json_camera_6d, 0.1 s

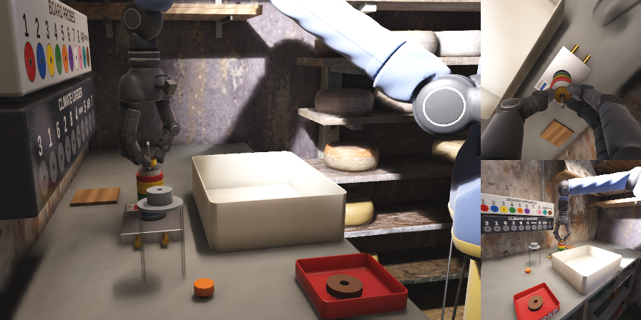R -185 -10 894, 0 97 26, -71 18 -68, 19, tips 0 -21 177, 15 20 176, -15 21 177. Base. Camera 1222, -1 -97 -24
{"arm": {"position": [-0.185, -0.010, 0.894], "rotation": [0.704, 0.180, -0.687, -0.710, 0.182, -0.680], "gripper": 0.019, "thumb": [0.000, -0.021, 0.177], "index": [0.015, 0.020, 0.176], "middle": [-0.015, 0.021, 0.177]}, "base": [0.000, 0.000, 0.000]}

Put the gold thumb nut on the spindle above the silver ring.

{"arm": {"position": [-0.183, -0.008, 0.893], "rotation": [0.379, 0.227, -0.897, -0.925, 0.101, -0.365], "gripper": 0.004, "thumb": [0.000, -0.009, 0.172], "index": [0.015, 0.015, 0.175], "middle": [-0.015, 0.015, 0.175]}, "base": [0.000, 0.000, 0.001]}
